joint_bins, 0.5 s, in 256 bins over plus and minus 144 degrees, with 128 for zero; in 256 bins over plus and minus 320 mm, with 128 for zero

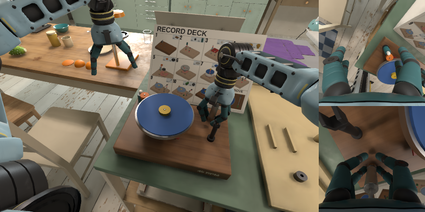R joints 103 -11 -121 40 -47 87 141, 522 37 66, -20 2 -98, 13 99 -1, 15, tips 19 -15 131, 19 16 131, -19 17 131, -19 -18 132. L joints 128 65 -111 90 -75 104 -21, 469 381 211, 0 0 -100, 71 -71 0, 112, tips 19 66 131, 19 -66 131, -19 -66 131, -19 66 131. Torso joints 649. Base. Camera 126 38 490, 62 31 -72, 45 -89 0

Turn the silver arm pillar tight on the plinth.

129 129 127 130 130 125 138 33 128 128 128 128 128 128 128 128 128 128 129 128 128 128 128 128 128 128 128 255 128 128 128 128 128 128 128 128 128 128 128 128 128 128 128 128
